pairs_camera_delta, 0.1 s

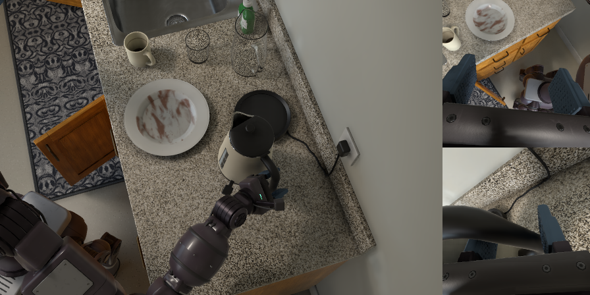R 151 93 1398, 74 -41 54, 37 91 19, 52. L -560 -313 1222, 71 54 45, -39 84 -38, 94. Camera 1480, 1 -38 -92

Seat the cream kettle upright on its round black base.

R: position x=-2 y=-1 z=-4 rotation rx=+2.2 ry=-1.3 rz=+0.6 grip=-5 | L: position x=-2 y=+0 z=-1 rotation rx=+0.0 ry=+0.1 rz=+0.0
